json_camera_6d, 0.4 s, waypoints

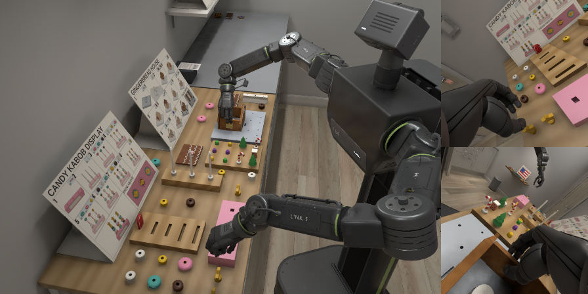R 39 -116 1601, 3 86 51, -12 51 -85, 17, tips 13 25 104, 20 55 105, 5 54 105, -8 34 56, -18 33 50. L 7 267 970, 1 78 62, 100 3 -6, 17, tips 13 -25 104, 20 -55 105, 5 -54 105, -8 -34 56, -18 -33 50. Base. Camera 969, -1 -79 -62
{"right": {"position": [0.039, -0.116, 1.601], "rotation": [0.993, 0.029, -0.118, -0.116, 0.508, -0.853], "gripper": 0.017, "thumb": [0.013, 0.025, 0.104], "index": [0.020, 0.055, 0.105], "middle": [0.005, 0.054, 0.105], "ring": [-0.008, 0.034, 0.056], "little": [-0.018, 0.033, 0.050]}, "left": {"position": [0.007, 0.267, 0.970], "rotation": [0.069, -0.619, 0.782, 0.998, 0.033, -0.061], "gripper": 0.017, "thumb": [0.013, -0.025, 0.104], "index": [0.020, -0.055, 0.105], "middle": [0.005, -0.054, 0.105], "ring": [-0.008, -0.034, 0.056], "little": [-0.018, -0.033, 0.050]}, "base": [0.000, 0.000, 0.000]}

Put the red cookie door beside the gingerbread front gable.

{"right": {"position": [0.033, -0.139, 1.569], "rotation": [0.994, 0.051, -0.101, -0.113, 0.513, -0.851], "gripper": 0.017, "thumb": [0.013, 0.024, 0.104], "index": [0.020, 0.054, 0.105], "middle": [0.005, 0.054, 0.105], "ring": [-0.008, 0.034, 0.056], "little": [-0.018, 0.033, 0.050]}, "left": {"position": [0.007, 0.267, 0.970], "rotation": [0.069, -0.621, 0.781, 0.998, 0.034, -0.061], "gripper": 0.018, "thumb": [0.013, -0.025, 0.104], "index": [0.020, -0.055, 0.105], "middle": [0.005, -0.054, 0.105], "ring": [-0.008, -0.034, 0.056], "little": [-0.017, -0.033, 0.051]}, "base": [0.000, 0.000, 0.000]}
